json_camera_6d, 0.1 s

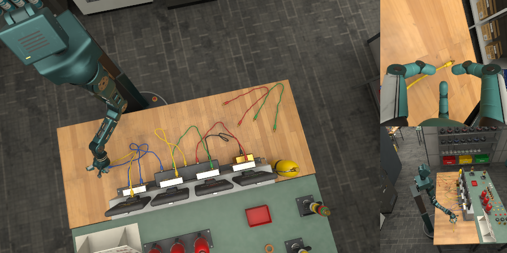R -597 264 1357, -56 45 70, -75 -64 -18, 35, tips 0 -26 136, 23 13 137, -22 13 136. Base. Camera 1482, 0 -14 -99
{"arm": {"position": [-0.597, 0.264, 1.357], "rotation": [-0.363, 0.621, -0.694, -0.746, -0.640, -0.183], "gripper": 0.035, "thumb": [0.000, -0.026, 0.136], "index": [0.023, 0.013, 0.137], "middle": [-0.022, 0.013, 0.136]}, "base": [0.000, 0.000, 0.000]}

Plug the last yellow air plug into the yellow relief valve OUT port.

{"arm": {"position": [-0.633, 0.265, 1.392], "rotation": [-0.510, 0.579, -0.636, -0.629, -0.755, -0.184], "gripper": 0.035, "thumb": [0.000, -0.026, 0.136], "index": [0.023, 0.013, 0.137], "middle": [-0.023, 0.013, 0.136]}, "base": [0.000, 0.000, 0.000]}
